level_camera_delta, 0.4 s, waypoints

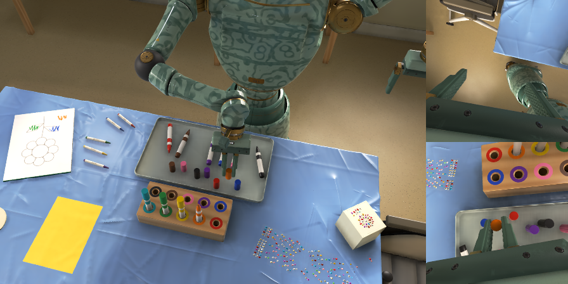R 54 969 610, -5 87 -49, -99 0 11, 18. L 548 743 726, 0 100 0, -97 0 23, 110. Base. Camera 1046, 0 80 60, 100 -1 0

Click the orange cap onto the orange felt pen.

R442419405500510501483 L500500500 B500500500
